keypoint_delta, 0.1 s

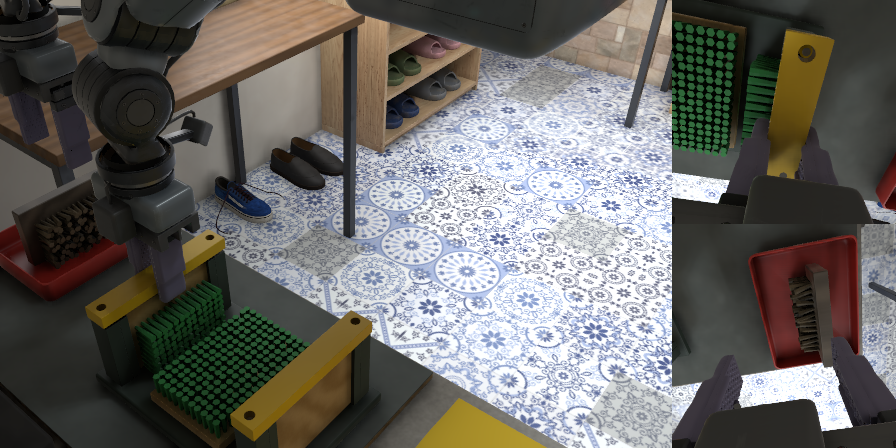R -320 404 703, 0 100 0, -77 0 63, 75. L -184 481 556, 0 100 0, -78 0 63, 25. Base. Camera 1488, 0 60 80, 100 1 0

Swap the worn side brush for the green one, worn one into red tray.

R500500500 L500509499519500484481500516 B500500500
